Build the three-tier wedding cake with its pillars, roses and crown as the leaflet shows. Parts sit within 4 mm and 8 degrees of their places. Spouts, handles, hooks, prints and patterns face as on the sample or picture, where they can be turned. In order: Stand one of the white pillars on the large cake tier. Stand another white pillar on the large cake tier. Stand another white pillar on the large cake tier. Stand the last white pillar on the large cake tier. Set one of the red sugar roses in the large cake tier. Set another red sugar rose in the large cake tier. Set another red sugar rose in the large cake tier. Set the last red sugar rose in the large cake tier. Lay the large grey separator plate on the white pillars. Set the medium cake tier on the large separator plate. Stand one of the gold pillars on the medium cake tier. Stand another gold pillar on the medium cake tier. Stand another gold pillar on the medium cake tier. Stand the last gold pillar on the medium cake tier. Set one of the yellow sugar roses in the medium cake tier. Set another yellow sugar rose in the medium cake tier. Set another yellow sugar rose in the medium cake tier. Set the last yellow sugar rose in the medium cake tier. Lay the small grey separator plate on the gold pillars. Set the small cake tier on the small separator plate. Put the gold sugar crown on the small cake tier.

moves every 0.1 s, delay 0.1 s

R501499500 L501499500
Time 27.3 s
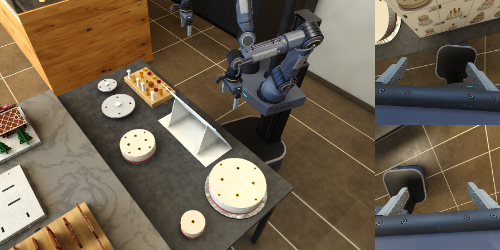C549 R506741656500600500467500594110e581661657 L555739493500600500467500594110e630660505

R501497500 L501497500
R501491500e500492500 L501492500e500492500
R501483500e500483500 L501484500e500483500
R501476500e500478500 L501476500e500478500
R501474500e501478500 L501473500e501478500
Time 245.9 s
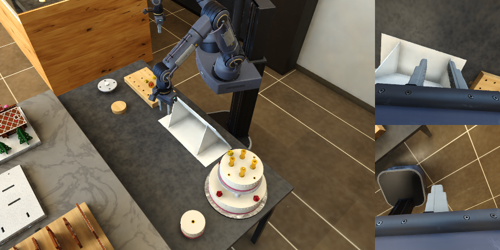C549 R461764691500600500480500598000e510644684 L476748486500600500422500562039e532644519

L471510547
L474511548
L476511549
L478512549
L480512551
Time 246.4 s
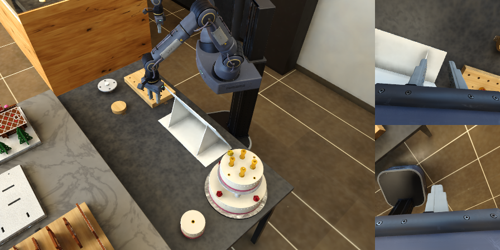C549 R461764691500600500480500598000e510644684 L461754511501600500421501561039e521646528

L482513551
L484513553
L486513553
L488514552500499501500
L491515552
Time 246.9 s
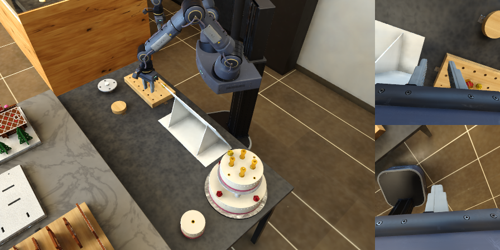C549 R461764691500600500480500598000e510644684 L452761540500600500421501561039e511650541

L492515554
L494515554
L496516552
L498516552
L499517553
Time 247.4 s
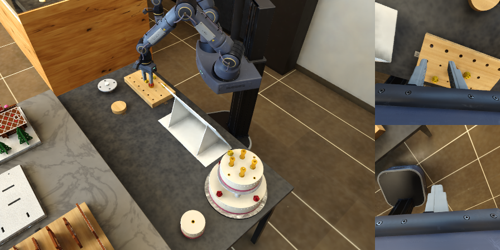C549 R461764691500600500480500598000e510644684 L449770569500600499421500561039e503655558

L500518553
L502520552
L504521550
L505524550
L505528547501499500500
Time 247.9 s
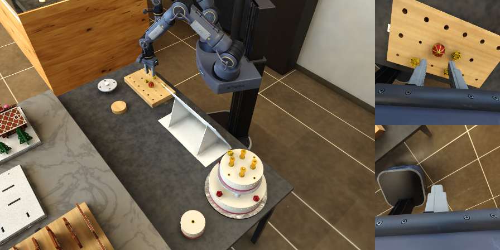C549 R461764691500600500480500598000e510644684 L450780597500600499421500561039e500664577

L505531538
L504534524
L502532512
L501525504
L501516500
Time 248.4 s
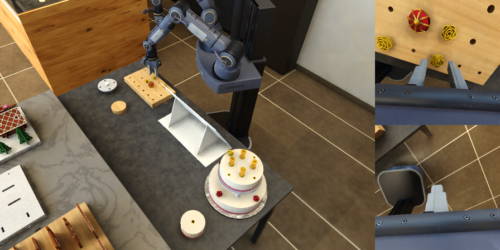C549 R461764691500600500480500598000e510644684 L452797614500600500420500560039e497678590

L501507499
hold
hold
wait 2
L502499499
L502499498
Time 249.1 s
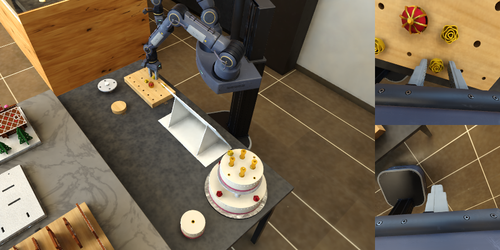C549 R461764691500600500480500598000e510644684 L452801614500600500420500560039e495681591

hold
hold
hold
L501499500500500500481
hold
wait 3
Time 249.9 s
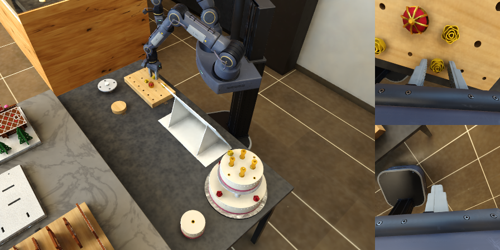C549 R461764691500600500480500598000e510644684 L452801614500600500420500560034e495681591

hold
L501496499500500500491
L501489499
L501480499
L500472500
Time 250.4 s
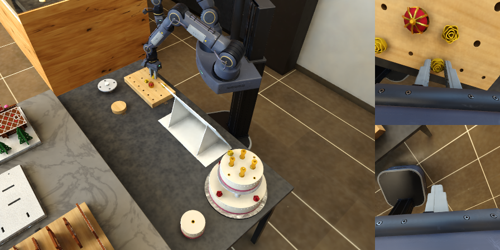C549 R461764691500600500480500598000e510644684 L452800614500600500420500560025e496680591

L500469495
L499469486
L497470473
L496472460
L496475452
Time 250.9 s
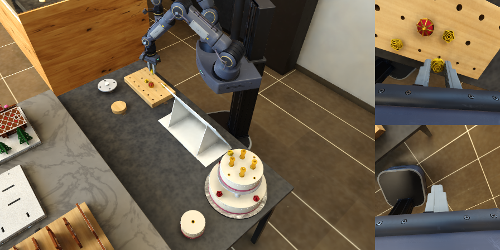C549 R461764691500600500480500598000e510644684 L451784608500600500420500560025e500668584

L496476448
L497479447
L498480447500501500500
L499481447
L500480446
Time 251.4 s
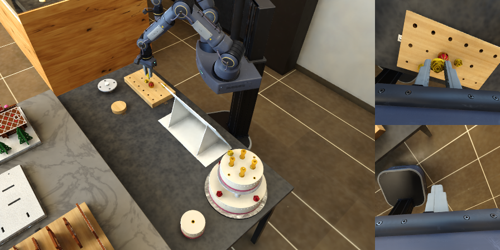C549 R461764691500600500480500598000e510644684 L448772582500600500420500560025e502658566

L502482446
L504482445
L506482446
L507482446
L508483447
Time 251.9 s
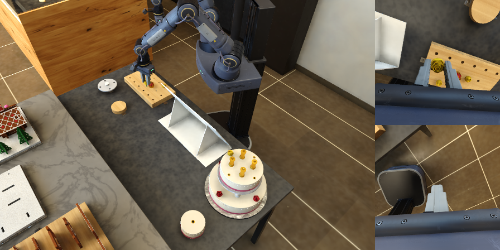C549 R461764691500600500480500598000e510644684 L448762553500600500421500561025e507652549

L510483446
L513483447
L515484447
L517484448
L519484449
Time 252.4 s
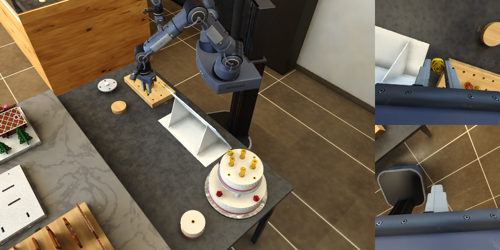C549 R461764691500600500480500598000e510644684 L452754524500600500421500561025e515648534

L521485450499501500500
L524485450
L526486452
L528486453
L531487455500500500500
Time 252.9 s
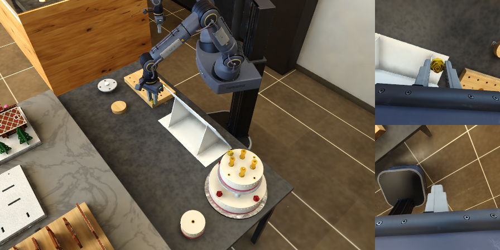C549 R461764691500600500480500598000e510644684 L463746497500600500421500562025e524646524

L533487456
L536487457
L538488458
L539489461
L542490462
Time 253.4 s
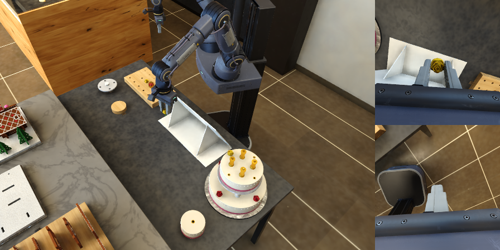C549 R461764691500600500480500598000e510644684 L480739473500600500421500562025e535644517

L543491465
L544491467500501500500
L547492468
L548493470
L549495472
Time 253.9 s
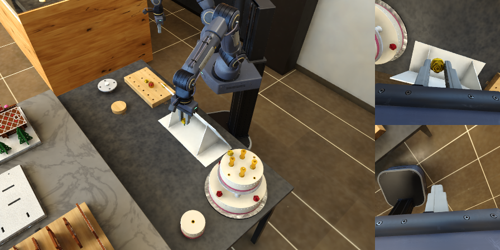C549 R461764691500600500480500598000e510644684 L502735454500600500422500562025e544644512

L551495473
L551496475
L552498477
L552500479
L554502481
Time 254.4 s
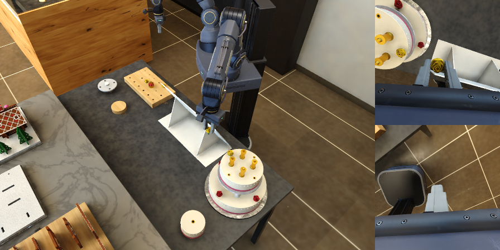C549 R461764691500600500480500598000e510644684 L528733439500600500422500562025e550645508

L554503482
L553505484
L554509485
L554514486
L550520488499501500500
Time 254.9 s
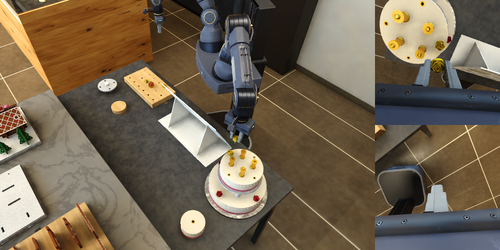C549 R461764691500600500480500598000e510644684 L556735429500600500422500562025e554649501

L543527490
L532529494
L519526497
L507516500
L502507501
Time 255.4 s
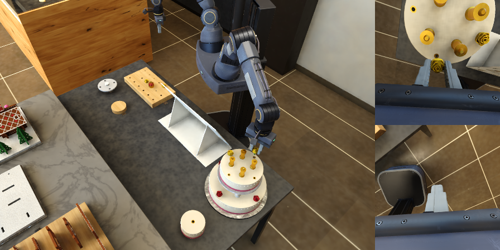C549 R461763690500600500480500598000e510644684 L576749423500600500422500563025e558657492

hold
hold
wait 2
L500499502
hold
hold
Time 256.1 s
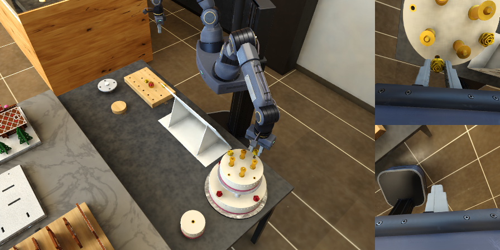C549 R461764691500600500480500598000e510644684 L576751423500600500422500563025e558658491

hold
L502504501
L502509501
L501514501
L501516501
L501515501
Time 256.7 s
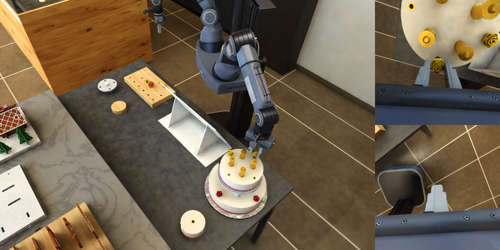C549 R461764691500600500480500598000e510644684 L576754423500600500422500563025e558659490

L500513501
L500508501
hold
hold
L500502501501500500511
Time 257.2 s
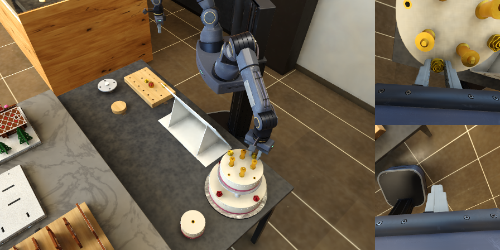C549 R461764691500600500480500598000e509644684 L576759423500600499422500563025e558661489

L500501501501500500514
L500500501
hold
hold
hold
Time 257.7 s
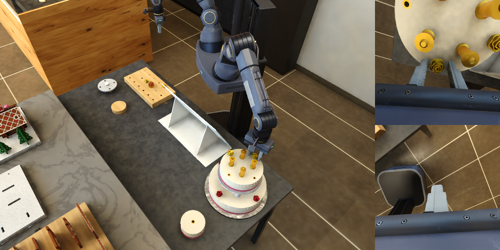C549 R461764691500600500480500598000e510644684 L576759424500600500422500563039e558661489

hold
L501498501
L501491501
L501483501
L498473502
L492467503
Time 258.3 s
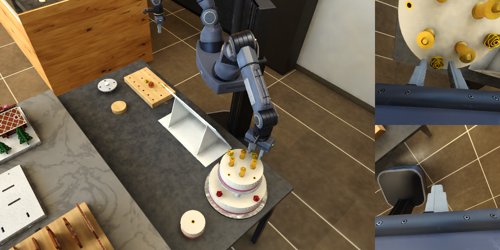C549 R461763691500600500480500598000e510644684 L576754424500600500422500563039e558659490

L477468508
L462474513
L453481517
L450487520
L450492521500499501500
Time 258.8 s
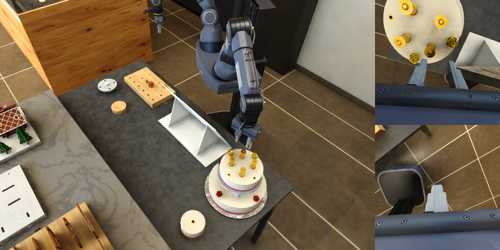C549 R461764691500600500480500598000e510644684 L559741430500600500422500563039e555650500

L448495522
L449498524
L451500525500500500500
L450501527
L451502528
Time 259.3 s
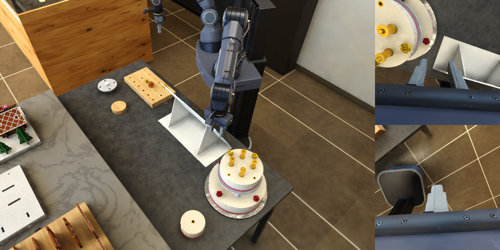C549 R461764691500600500480500598000e510644684 L532739443500600500422500562039e552644508

L452504529
L453505530
L454506532
L456506534
L457507535
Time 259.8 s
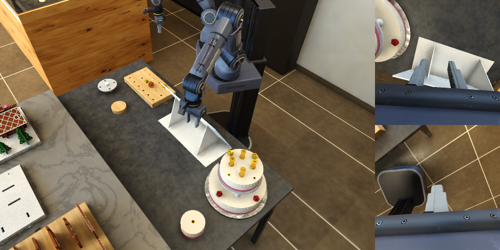C549 R461764691500600500480500598000e510644684 L506742460500600500422500562039e547642513

L458507536500499500500
L459509538
L461509538
L464509539
L464510542
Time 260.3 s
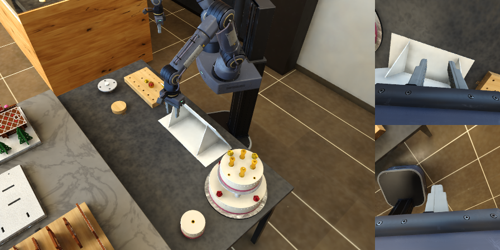C549 R461764691500600500480500598000e510644684 L485747480500600500421501562039e538643517

L465511544
L467511544
L469511545
L471512545
L473512547
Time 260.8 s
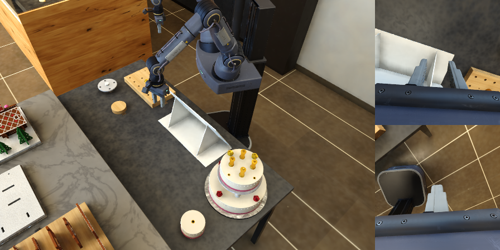C549 R461764691500600500480500598000e510644684 L467753504501600500421501562039e526645523

L474512547
L476513548
L478514548501499501500
L479514550
L481514551500500500500
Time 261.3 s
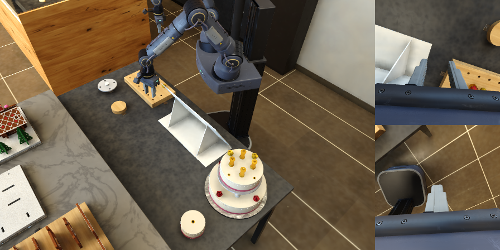C549 R461764691500600500480500598000e510644684 L454761530500600500421500561039e514649534

L482515552500500500500
L484515551
L486515551
L487515551
L489516551
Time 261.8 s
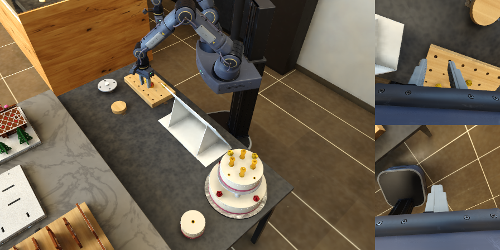C549 R461764691500600500480500598000e510644684 L446769558500600500421500561039e503655550

L491517551
L492518552
L493519551
L494520550
L495522549
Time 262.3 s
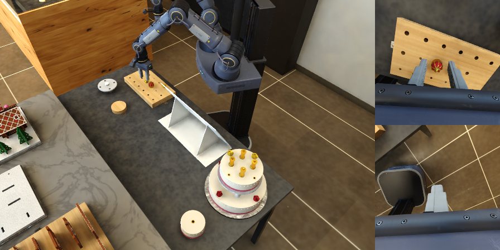C549 R461764691500600500480500598000e510644684 L441779586500600500421500561039e496665568

L496525545500499501500
L498528537
L499530521
L500530507
L501527500501500500500
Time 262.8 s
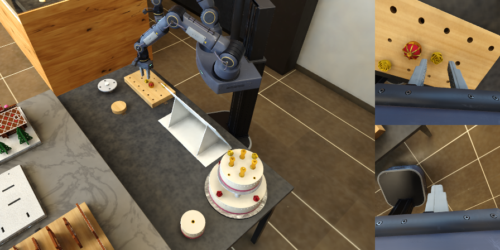C549 R461764691500600500480500598000e510644684 L440794605500600499420500560039e492679582

L501519499
L501510499
hold
hold
hold
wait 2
